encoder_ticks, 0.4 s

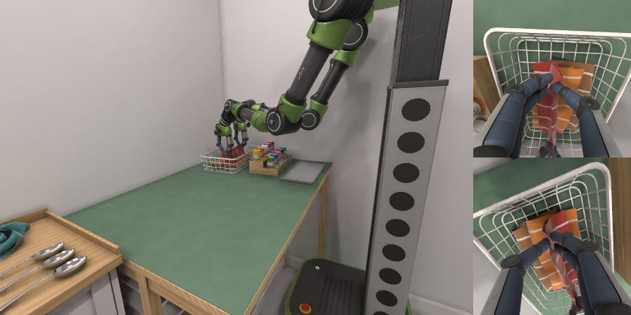R joints -2 19 89 -9 -70 -167, 639 -222 874, -3 0 -100, -98 20 3, 0, tips 0 -10 146, 12 5 147, -12 6 148. L joints -27 26 78 -18 -70 -152, 628 -29 874, -3 0 -100, 100 0 -3, 0, tips 0 6 146, 12 -7 148, -12 -7 148. Torso joints 632. Base. Camera 1 913 1127, 49 -83 -25, -86 -50 -4
2029,2261,3065,1943,1246,151,0,0,-10,146,12,5,147,-12,6,148,1737,2347,2932,1848,1256,322,0,0,6,146,12,-7,148,-12,-7,148,632,0,0,2048

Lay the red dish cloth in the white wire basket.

2028,2285,2988,1934,1307,169,0,0,10,136,12,-9,140,-12,-11,140,1747,2372,2852,1842,1321,332,1,0,-14,135,12,9,140,-12,9,140,632,0,0,2048
